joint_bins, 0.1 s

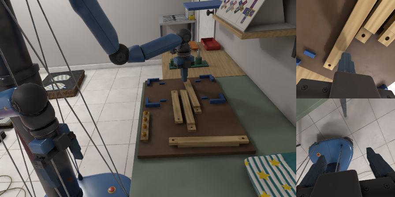R joints 10 -29 138 2 -100 -10, 278 -245 107, 15 0 -99, 0 -100 0, 94. L joints 36 16 87 0 -103 -86, 447 484 69, 1 0 -100, -76 -65 0, 0. Torso joints 731. Base. Camera 689 -564 555, -35 80 -48, 93 36 -9

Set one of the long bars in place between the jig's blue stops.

128 128 128 128 128 128 255 127 129 128 128 128 124 109 128 128 128 128
